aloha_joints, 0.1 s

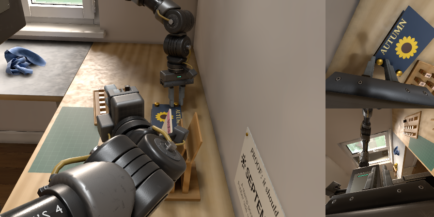R joints 61 50 -85 107 -22 53 -39, 392 -99 317, -40 92 0, 0 0 -100, 16. L joints 68 41 -96 76 -61 -7 54, 545 336 43, 4 -12 -99, -93 -36 0, 26. Torso joints 813. Base. Camera 484 -581 602, 1 84 -54, 100 1 4
[1.191, 0.718, -1.668, 1.330, -1.056, -0.114, 0.937, 0.24, 1.072, 0.867, -1.483, 1.860, -0.377, 0.927, -0.687, 0.15, 0.813, 0.000, 0.000, 0.000]

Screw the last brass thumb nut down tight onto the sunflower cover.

[1.190, 0.712, -1.664, 1.332, -1.071, -0.130, 0.980, 0.29, 1.072, 0.867, -1.483, 1.860, -0.377, 0.927, -0.687, 0.15, 0.813, 0.000, 0.000, 0.000]
